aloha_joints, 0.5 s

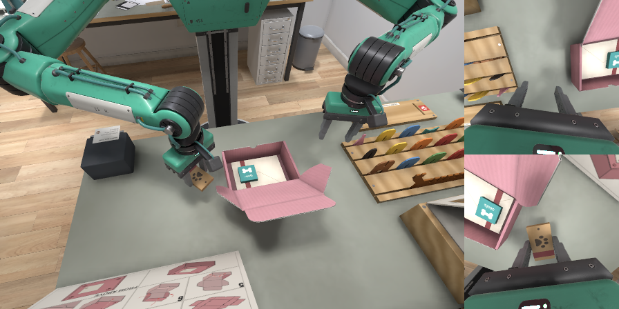R joints 72 36 -86 100 74 -87 23, 576 -152 100, 1 -2 -100, 66 -75 2, 44. L joints 63 46 -69 108 72 -96 38, 552 224 138, 1 0 -100, -34 -94 0, 57. Torso joints 699. Base. Camera 881 -108 579, -59 10 -80, 19 98 -2
[1.097, 0.804, -1.201, 1.885, 1.260, -1.676, 0.658, 0.51, 1.263, 0.636, -1.496, 1.748, 1.288, -1.515, 0.396, 0.40, 0.699, 0.000, 0.000, 0.000]

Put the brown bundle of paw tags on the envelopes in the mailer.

[1.098, 0.804, -1.200, 1.886, 1.262, -1.677, 0.658, 0.52, 1.247, 0.355, -1.476, 1.692, 1.252, -1.598, 1.018, 0.35, 0.699, 0.000, 0.000, 0.000]
